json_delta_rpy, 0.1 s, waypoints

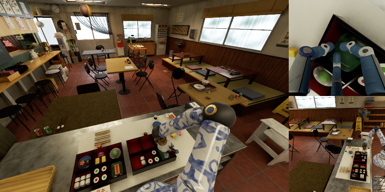R 377 -170 851, -1 -35 -94, 1 94 -35, 15, tips 0 -16 147, 13 8 146, -14 8 147. Base. Camera 24 122 1598, 79 -27 -55, -32 -95 0

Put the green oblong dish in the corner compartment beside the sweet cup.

{"arm": {"position": {"x": -0.2, "y": -0.7, "z": 20.2}, "thumb": {"thumb_x": 0.0, "thumb_y": 0.1, "thumb_z": 0.1}, "index": {"index_x": -0.2, "index_y": -0.3, "index_z": 0.2}, "middle": {"middle_x": 0.3, "middle_y": -0.1, "middle_z": 0.2}}, "base": {"forward": -0.1, "left": -0.8, "turn_left": 0.0}}
